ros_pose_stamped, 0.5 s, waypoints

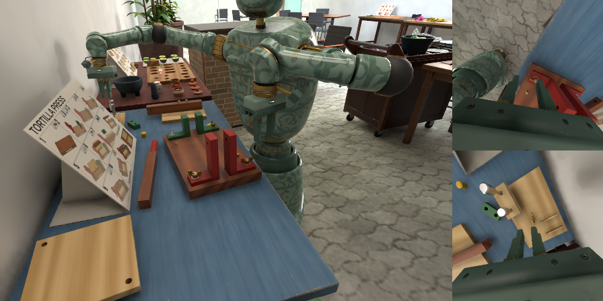R 615 -447 128, 11 14 -98, 75 -66 -1, 16. L 443 304 143, 0 0 -100, 99 -11 0, 36. Base. Camera 946 728 483, -56 -65 -51, -75 66 -3
right_pose: {position: {x: 0.6150, y: -0.4469, z: 0.1284}, orientation: {x: -0.906, y: -0.413, z: -0.079, w: 0.041}}
right_gripper: {position: 0.0158}
left_pose: {position: {x: 0.4425, y: 0.3038, z: 0.1430}, orientation: {x: -0.743, y: -0.669, z: 0.000, w: 0.000}}
left_gripper: {position: 0.0359}
base: {forward: 0.0000, left: 0.0000, turn_left: 0.000}

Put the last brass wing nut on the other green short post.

right_pose: {position: {x: 0.6226, y: -0.4631, z: 0.0311}, orientation: {x: -0.902, y: -0.424, z: -0.077, w: 0.037}}
left_pose: {position: {x: 0.4426, y: 0.3038, z: 0.1430}, orientation: {x: -0.743, y: -0.669, z: 0.000, w: 0.001}}
